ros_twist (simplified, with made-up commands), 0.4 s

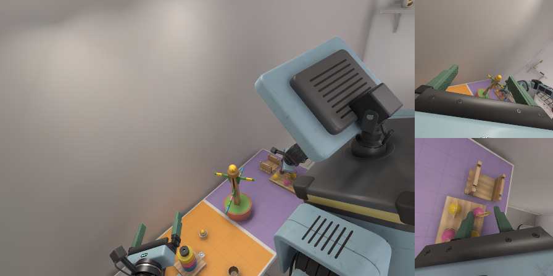R 480 -265 61, 50 -27 -83, 38 -79 49, 44. L 427 419 397, 70 -71 -7, -65 -68 34, 110. Base. Camera -15 535 951, 65 -49 -58, -68 -72 -16

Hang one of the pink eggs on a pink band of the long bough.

right_twist: {linear: {x: 0.000, y: 0.000, z: -0.001}, angular: {x: 0.00, y: 0.00, z: 0.00}}
right_gripper: {position: 0.029}
left_twist: {linear: {x: 0.000, y: 0.000, z: 0.000}, angular: {x: 0.00, y: 0.00, z: 0.00}}
left_gripper: {position: 0.110}
cmd_vel: {linear: {x: 0.000, y: 0.000}, angular: {z: 0.000}}
